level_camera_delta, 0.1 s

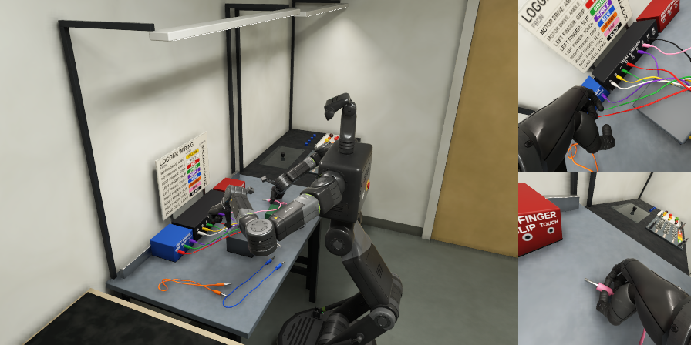R 57 1123 1991, -31 95 3, 11 0 99, 0, tips 18 36 105, 18 58 107, 6 44 63, -10 41 57, -22 41 51. L -163 948 1481, 0 100 0, 73 0 -69, 17, tips 16 -25 106, 17 -69 107, 6 -44 75, -10 -40 66, -22 -39 60. Base. Camera 1947, 0 43 90, 100 1 0

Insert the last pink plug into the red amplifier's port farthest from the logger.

R487477509500507500500t503518488i505480486m500501500r500500500l500501499 L500500500500500500499t500499500i500501500m500500500r500500500l500500500 B500500500
